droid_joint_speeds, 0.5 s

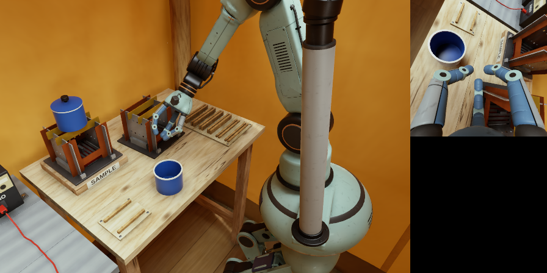R joints 15 8 129 68 51 -48, 390 68 134, 27 64 -72, 93 -36 3, 24, tips 0 -20 147, 17 10 147, -17 10 147. Torso joints 227. Base. Camera -66 743 730, 33 -73 -60, -91 -41 0

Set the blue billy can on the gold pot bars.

[-0.13, 0.21, 0.29, 0.73, 0.11, -0.69, 0.84, 0.000, 0.000, 0.000, 0.000, 0.000, 0.000, 0.000, 0.000, 0.000, 0.000, 0.000, 0.000, 0.000]
